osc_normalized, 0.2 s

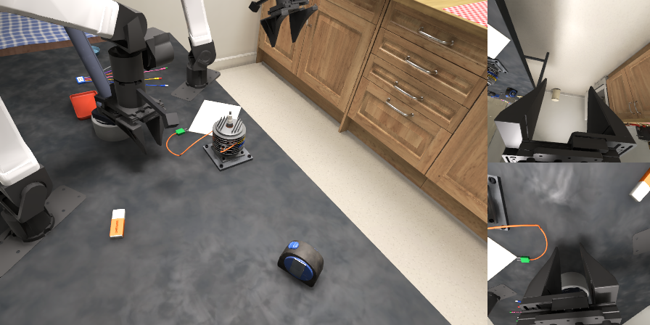R 160 -64 64, 0 -4 -100, -22 -97 4, 37. L 278 426 146, 44 -27 -86, 54 84 1, 75. Camera 518 -475 533, -24 68 -69, 91 41 8

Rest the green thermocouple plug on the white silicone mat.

[0.018, 0.108, 0.002, 0.012, -0.010, -0.340, 0.00, 0.000, 0.000, 0.000, 0.000, 0.000, 0.000, -1.00]
